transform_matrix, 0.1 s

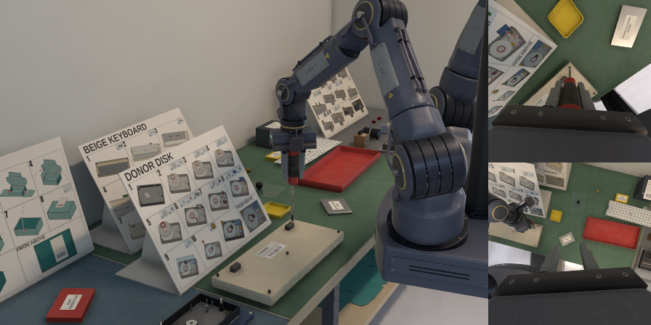R 327 -328 463, 39 5 -92, 15 -99 1, 38. L 425 -102 167, 0 0 -100, -85 -52 0, 29. Base. Camera -45 1360 754, 36 -87 -34, -93 -37 -2
right matrix: 0.909 0.151 0.388 0.327 0.142 -0.988 0.054 -0.328 0.391 0.006 -0.920 0.463; gripper: 0.038
left matrix: 0.520 -0.854 0.004 0.425 -0.854 -0.520 -0.003 -0.102 0.005 -0.002 -1.000 0.167; gripper: 0.029
base: 0.000 0.000 0.000

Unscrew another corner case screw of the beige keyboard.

right matrix: 0.909 0.152 0.388 0.327 0.142 -0.988 0.054 -0.328 0.391 0.006 -0.920 0.463
left matrix: 0.882 -0.472 0.000 0.424 -0.472 -0.882 -0.007 -0.104 0.004 0.006 -1.000 0.165; gripper: 0.000
